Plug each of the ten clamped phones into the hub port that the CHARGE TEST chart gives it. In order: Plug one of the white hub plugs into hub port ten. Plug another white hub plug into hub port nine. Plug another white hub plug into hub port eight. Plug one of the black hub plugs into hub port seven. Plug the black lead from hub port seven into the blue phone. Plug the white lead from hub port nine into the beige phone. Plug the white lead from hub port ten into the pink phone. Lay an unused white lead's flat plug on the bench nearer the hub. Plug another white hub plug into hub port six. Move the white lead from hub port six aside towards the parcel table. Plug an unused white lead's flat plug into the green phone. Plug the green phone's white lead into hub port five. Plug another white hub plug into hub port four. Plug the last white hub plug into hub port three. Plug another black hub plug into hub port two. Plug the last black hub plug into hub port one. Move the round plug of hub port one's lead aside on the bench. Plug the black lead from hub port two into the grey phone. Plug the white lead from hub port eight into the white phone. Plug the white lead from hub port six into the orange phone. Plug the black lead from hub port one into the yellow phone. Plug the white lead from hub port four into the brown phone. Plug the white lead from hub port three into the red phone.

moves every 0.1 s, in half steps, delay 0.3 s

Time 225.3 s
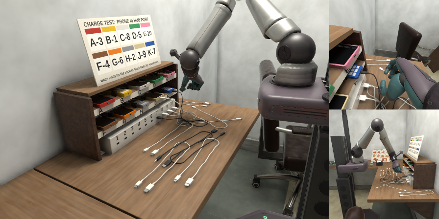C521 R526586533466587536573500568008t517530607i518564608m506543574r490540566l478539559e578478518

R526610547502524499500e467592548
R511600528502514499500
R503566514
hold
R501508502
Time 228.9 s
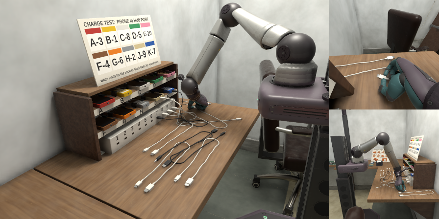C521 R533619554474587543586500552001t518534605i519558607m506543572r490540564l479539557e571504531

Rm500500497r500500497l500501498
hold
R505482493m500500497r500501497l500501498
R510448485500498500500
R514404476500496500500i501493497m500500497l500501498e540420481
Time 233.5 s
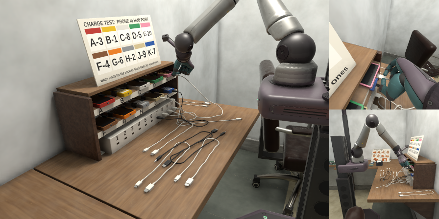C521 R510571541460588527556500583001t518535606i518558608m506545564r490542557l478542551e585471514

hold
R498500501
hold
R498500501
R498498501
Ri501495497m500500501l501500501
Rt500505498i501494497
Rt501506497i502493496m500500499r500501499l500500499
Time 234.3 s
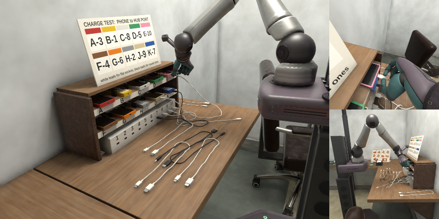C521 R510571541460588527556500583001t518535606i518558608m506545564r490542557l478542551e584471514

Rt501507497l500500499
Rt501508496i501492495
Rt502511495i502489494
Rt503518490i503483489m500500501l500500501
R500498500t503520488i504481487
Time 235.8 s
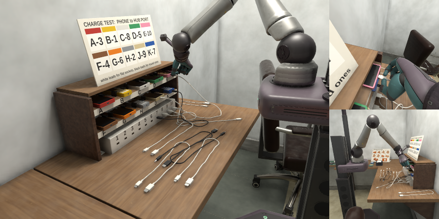C521 R509570541461588528559500581002t516535607i518558608m506546563r490543556l478542551e583472514

R497496506500482500500
R496496505500482500500
R496496505500486500500
hold
hold
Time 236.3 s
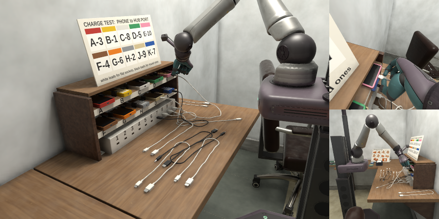C521 R509570542459588524551500586002t516535607i518558608m506546563r490543556l478542551e586471515

hold
R492498502501502502500
R490498503501506502500
R488496502501510502500
R486496503500512500500
hold
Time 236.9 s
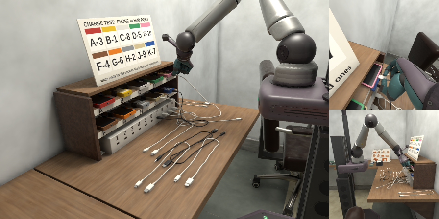C521 R509570542458588524550500587002t516535607i518558608m506546563r490543556l478542551e586471515

hold
hold
hold
hold
Rt507522485
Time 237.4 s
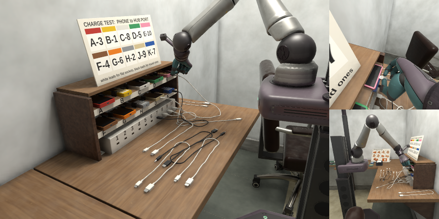C521 R508570542460588526554500584001t515535607i518558608m506546563r490543556l478542551e584472515

hold
hold
hold
hold
hold
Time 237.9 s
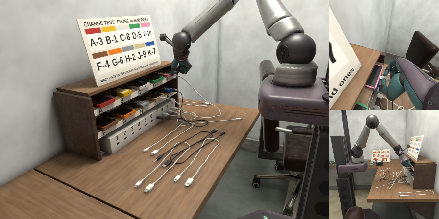C521 R508570542460588526554500584002t519535607i518558608m506546563r490543556l478542551e584472515

hold
hold
hold
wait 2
R501498502t501518489i503485491
R503498501t500506497i501494497
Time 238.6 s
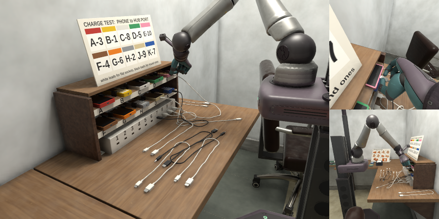C521 R507570542460588526554500584002t520535607i518557608m506546563r490543556l478542551e584472515

Rt500499500i500501500
R508500498t500497500i499503500
R522504490t500495501i499505500
R534508484t500496500i499505500m500500501r500500501
R530506484t499498500m500499505r500499502l500499501
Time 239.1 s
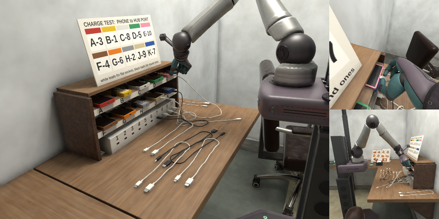C521 R508570542460588526554500584003t520534607i518558608m506546563r490543556l478542551e584472515

Rm500498507r500498506l501498505
Rt498501499m500498507l501498505
Rm500499505r500499503l501499503
Rm500500502r500500502l500500502
Rm500500502r500500502
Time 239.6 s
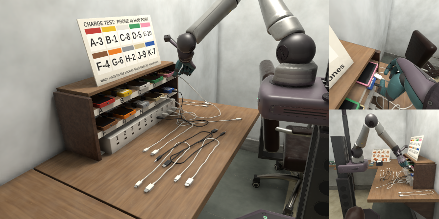C521 R512571540460588526554500584008t519530607i518563608m506544569r490541560l478540555e586470514

Rm500500502
Rr500500502l501500502
Rm500500502r500500502
Rr500500502
Rl500500502
Rm500501501r500499501
Rr500499501
hold
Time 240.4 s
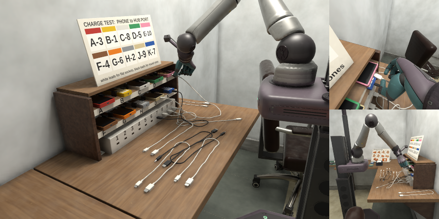C521 R512571540460588526554500584007t518531606i518563608m506543574r490540566l478540559e586470514

R501502497
R500506496
R498506496t500505500i501495500
R498504496
Ri501495500
Ri500495500
Ri500495500
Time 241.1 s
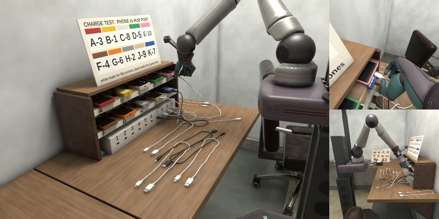C521 R512572539460588526554500584002t518534606i518560608m506544574r490540566l478540560e585471514

Rt499496500i500495500
Rt499498500i500499500
Rt501508496i502492495m500500498r500500499l501500499
Rt502517490i503485489m500500497r500500497l501500497
Rt503522486i504481485m500500497
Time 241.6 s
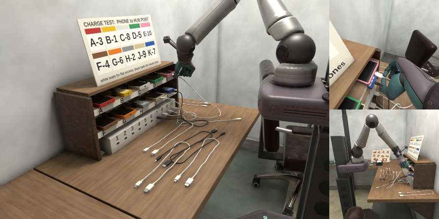C521 R512572539460588526554500584000t517534606i519554608m506544574r490540566l478540560e585471514

R503496501t502515491i503487491m500500497r500500497
R504492503t502513493i502488493m500500497r500500497l501500498
R500488504t502514492m500500497l501500498
R493492508t502513493m500500497r500500497l500500498
R487496509t502511495i502490494m500500497r500500497l500500498
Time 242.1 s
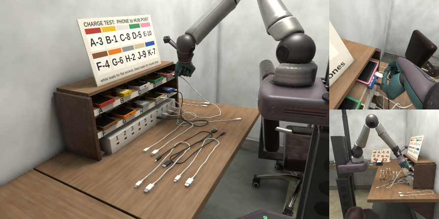C521 R512572539460588526554500584000t517540604i520550606m506544570r490540562l479540556e585471514

R481498511t502513493i502488492m500500497l500500498
R481500511t503515491i503486490m500500497r500501497l500501498
R486502508t503517489i504484488m500500497l500501498
Rt503519488i504482487
Rt504520487i505481486m500501498r500501499l500501499
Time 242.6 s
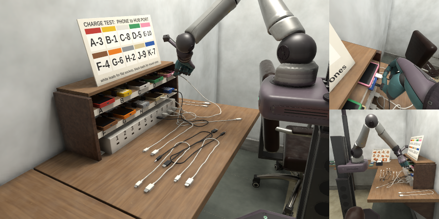C521 R511571540460588526554500584000t517540605i520550607m507544565r490540558l479540553e585471514

Rl500501499
Rr499502499
hold
hold
Rr500501500
